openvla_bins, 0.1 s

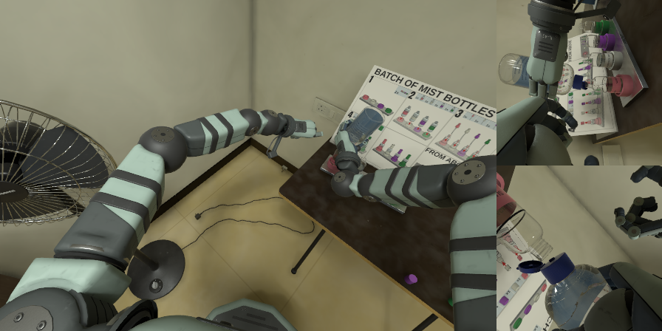R 342 -100 689, 81 -46 37, -57 -76 32, 48, tips 13 8 104, 18 69 105, 4 68 105, -10 70 102. L 196 -98 743, 30 6 95, -95 3 29, 26, tips 13 -13 91, 13 -66 91, 6 -36 62, -8 -33 56. Base. Head 13 52. Camera 649, 0 -61 -79

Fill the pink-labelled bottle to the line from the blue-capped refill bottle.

128 128 128 128 128 128 104 128 128 128 128 128 128 128 128 128 128 128 128 128 128 128 128 128 128 81 128 128 128 128 128 128 128 128 128 128 128 128 128 128 128 128 128
